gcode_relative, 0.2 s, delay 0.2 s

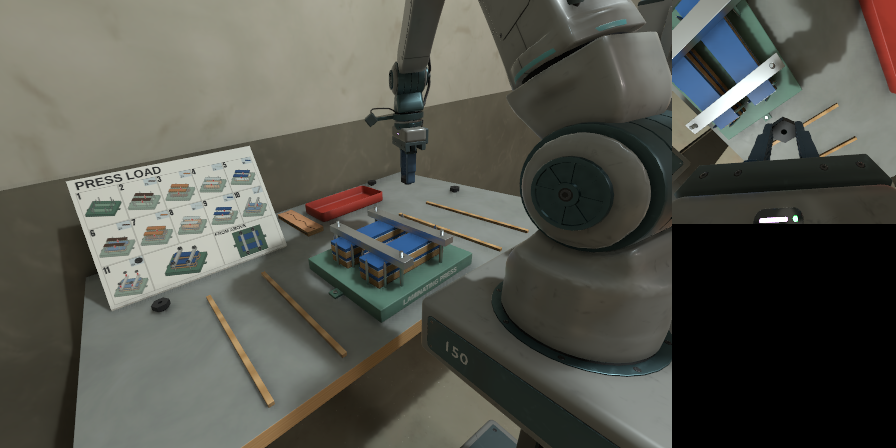R -119 -448 172, 1 0 -100, -44 -90 0, 30. Base. Camera 416 104 404, -45 -79 -42, -84 53 -10

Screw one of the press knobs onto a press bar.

G91 G1 X10.8 Y24.2 Z-0.1 A-0.3 B-0.2 C4.0 S15.5
